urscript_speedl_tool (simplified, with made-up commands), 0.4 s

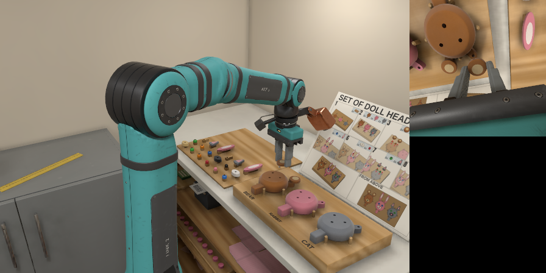R 227 567 1053, 0 100 0, -49 0 87, 33. Base. Camera 666, -1 41 91, 100 3 0

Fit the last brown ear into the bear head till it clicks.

speedl(in_tool([0.000, -0.007, 0.008, 0.00, 0.00, 0.00]), a=5)
rq_move(194)
set_base([0.000, 0.000, 0.000])
